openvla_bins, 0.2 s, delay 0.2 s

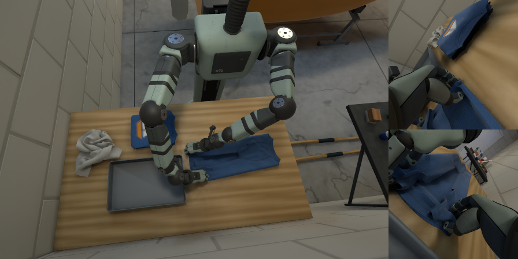R 21 232 948, 2 35 94, 99 -14 4, 23, tips 13 23 104, 17 58 105, 3 59 105, -11 59 102. L -9 105 994, -8 35 93, 99 -4 10, 22, tips 13 -24 104, 18 -58 106, 3 -59 105, -11 -59 102. Base. Camera 982, 3 -35 -94

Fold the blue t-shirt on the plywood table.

128 128 128 128 128 128 16 128 134 126 128 125 127 128 126 128 128 127 128 128 128 128 128 128 128 20 128 124 127 128 130 127 128 129 128 128 128 128 128 128 128
